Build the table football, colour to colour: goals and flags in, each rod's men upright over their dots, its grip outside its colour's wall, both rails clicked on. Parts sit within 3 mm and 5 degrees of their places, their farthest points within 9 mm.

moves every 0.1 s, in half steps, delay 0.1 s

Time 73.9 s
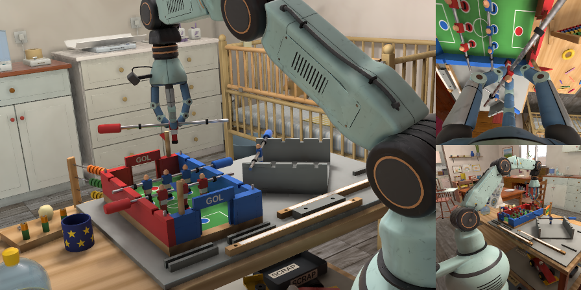C517 R466577547501600497482503598014t500489648i514510649m486510648e517512479

R447568488503454505500
R468562493502474503500
R486546496501488502500
R497532499
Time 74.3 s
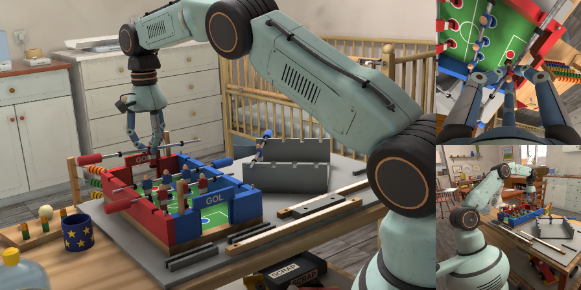C517 R454590544498600499448500586014t500489648i514510649m486510648e511518479

R500518500
R500508500
hold
hold
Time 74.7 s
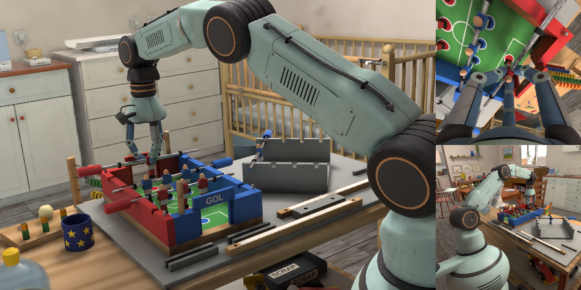C517 R453595544498600499447500585014t500489648i514510649m486510648e510519479

hold
hold
R499508503506500499500
R500518504511500496500
R499524503510500497500
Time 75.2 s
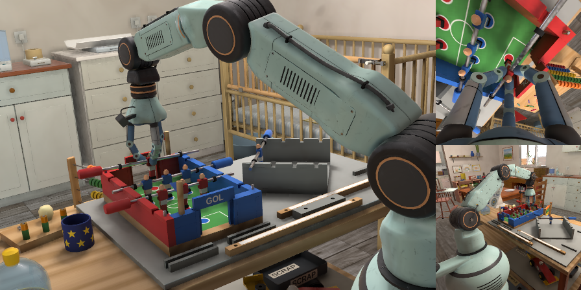C517 R453596545499600502447498585014t500489648i514510649m486510648e510519478

R498526501
R498520501
R500512500
R500506500
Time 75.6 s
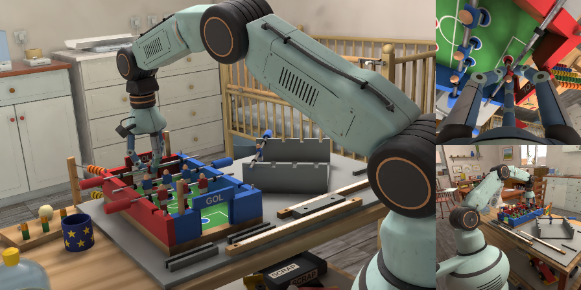C517 R453602545500600505447496585014t500489648i514510649m486510648e509520478

hold
hold
hold
R501498497503500501500t500503498i499499499m506491496
Rt500504498
